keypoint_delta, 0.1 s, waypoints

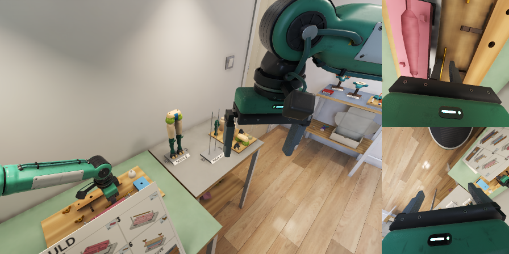R 132 233 260, 0 100 0, -100 0 -2, 110. L -343 707 455, 0 100 0, -69 0 73, 20. Base. Camera 1479, 0 57 82, 100 0 0

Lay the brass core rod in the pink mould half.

R500500500499500500499500500 L500499501513500484486500512 B500500500
